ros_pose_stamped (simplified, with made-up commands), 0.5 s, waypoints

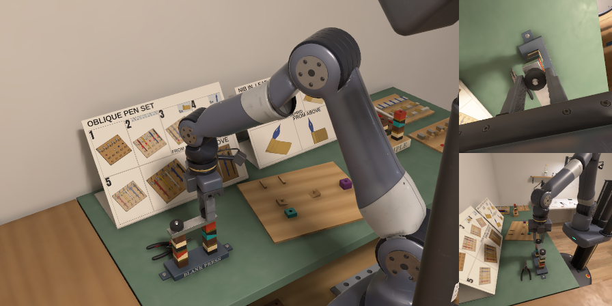R 507 138 139, 0 -1 -100, -97 24 0, 31. Base. Camera -283 668 876, 68 -52 -52, -63 -78 -4
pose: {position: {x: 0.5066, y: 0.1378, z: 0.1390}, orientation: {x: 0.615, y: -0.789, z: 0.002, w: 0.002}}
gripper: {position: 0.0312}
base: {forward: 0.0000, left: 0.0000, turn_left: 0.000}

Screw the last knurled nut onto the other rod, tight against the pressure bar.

pose: {position: {x: 0.5067, y: 0.1371, z: 0.1392}, orientation: {x: 0.495, y: -0.869, z: 0.001, w: 0.003}}
gripper: {position: 0.0000}
base: {forward: 0.0002, left: 0.0002, turn_left: 0.000}
